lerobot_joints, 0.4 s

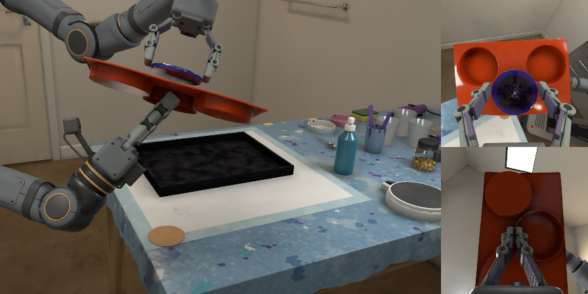R joints 25 -4 57 140 -66 21, 648 -51 330, 48 56 67, -42 82 -38, 3. L joints 57 -6 68 45 -108 -38, 639 8 379, 8 -72 -69, -91 -34 24, 89. Torso joints 748. Camera 955 -674 531, -30 88 -37, 94 34 5
{"right_j1.pos": 24.6, "right_j2.pos": -4.4, "right_j3.pos": 57.4, "right_j4.pos": 139.7, "right_j5.pos": -66.4, "right_j6.pos": 21.0, "right_grip.pos": 3, "left_j1.pos": 57.5, "left_j2.pos": -5.8, "left_j3.pos": 68.0, "left_j4.pos": 44.6, "left_j5.pos": -107.8, "left_j6.pos": -38.3, "left_grip.pos": 84, "t1.pos": 747.8}

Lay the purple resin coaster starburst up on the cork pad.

{"right_j1.pos": 24.6, "right_j2.pos": -4.5, "right_j3.pos": 57.5, "right_j4.pos": 139.7, "right_j5.pos": -66.4, "right_j6.pos": 21.0, "right_grip.pos": 0, "left_j1.pos": 56.1, "left_j2.pos": 3.6, "left_j3.pos": 66.7, "left_j4.pos": 48.8, "left_j5.pos": -110.1, "left_j6.pos": -48.0, "left_grip.pos": 75, "t1.pos": 747.9}
